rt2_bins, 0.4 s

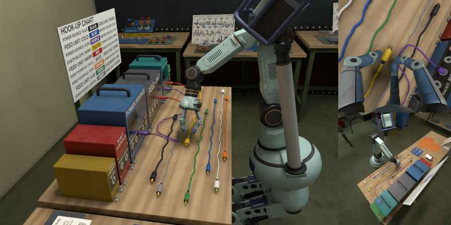R 359 153 76, 13 48 -87, 99 1 15, 23, tips 0 -40 146, 8 5 147, -8 5 147. Base. Camera 200 1225 719, 19 -87 -46, -98 -18 -5

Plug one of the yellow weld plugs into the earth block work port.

0 134 126 109 129 131 126 212 128 128 128 128 128 128 128 128 128 128 128 128
